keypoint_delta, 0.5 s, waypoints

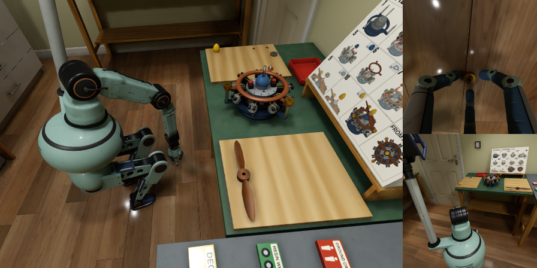R -227 1316 940, 0 100 -1, 94 0 -33, 42, tips 0 -29 147, 25 14 146, -25 14 147. Base. Camera 1342, -3 74 67, 100 4 0

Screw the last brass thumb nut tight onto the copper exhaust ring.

R499513500499499500499499500i500500500m500500500
